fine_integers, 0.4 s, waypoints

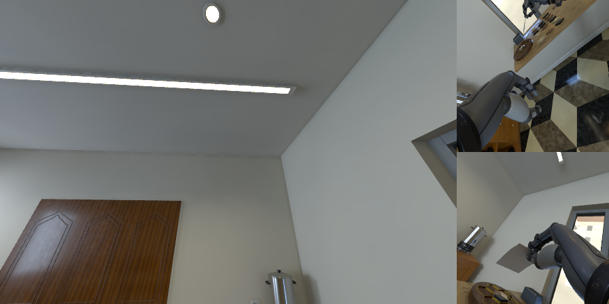R 480 -289 226, 89 -36 -28, 26 -10 96, 0, tips 15 42 124, 23 52 125, 6 53 125, -10 43 56, -22 42 51. L 556 225 188, 10 -13 -99, -10 99 -14, 20, tips 15 -30 124, 24 -65 125, 6 -65 125, -10 -40 66, -21 -39 59. Base. Head 0 -29. Camera 117 1 731, 88 0 48, 0 -100 0
48018,-28874,22612,16097,10834,8043,0,1514,4154,12392,2280,5192,12499,566,5337,12548,-986,4291,5606,-2178,4217,5055,55577,22462,18820,-1566,30383,-2058,1989,1488,-2971,12412,2357,-6461,12501,600,-6459,12507,-976,-4007,6624,-2085,-3858,5937,0,0,0,16,-4994

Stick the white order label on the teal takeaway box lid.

48018,-28912,22601,16102,10832,8046,0,1744,5186,11974,2118,4410,12180,545,4927,12368,-997,4313,5604,-2140,4220,5042,55565,22424,18835,-1565,30382,-2053,1990,1549,-2946,12381,2356,-6469,12500,598,-6478,12514,-970,-4016,6665,-2060,-3857,5937,-11868,109,-153,-2,-4982
